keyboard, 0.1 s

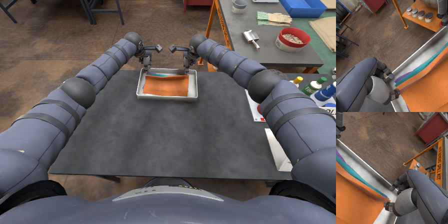R 97 579 596, -1 99 -15, -7 15 99, 15, tips 15 25 125, 15 68 126, 7 44 74, -10 41 66, -21 39 59. L -108 578 605, -1 99 -15, -18 -15 -97, 15, tips 15 -26 124, 15 -69 125, 6 -43 74, -10 -40 66, -21 -39 60. Base. Head 0 60. Camera 1505, 0 87 50, 100 0 0

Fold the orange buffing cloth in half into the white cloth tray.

R> r5 s2 i1 x1 L> r5 s2 i1
